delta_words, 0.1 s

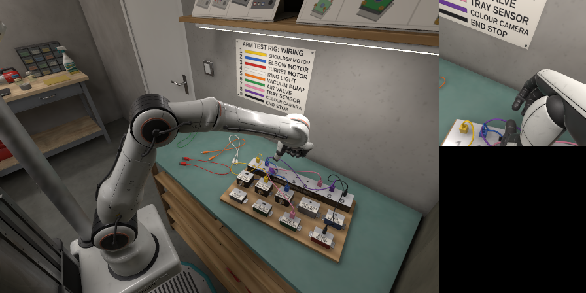R 225 613 727, -23 94 24, 72 0 69, 10, tips 24 44 155, 25 90 157, 9 62 105, -14 57 94, -30 56 85. Base. Camera 731, -4 60 80, 100 7 0

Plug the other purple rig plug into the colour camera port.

R left 5 down 26 away 6 tipaway 1 ccw 2 tipleft 1t500499500i500500500m500500500r500500500l500500500 B500500500
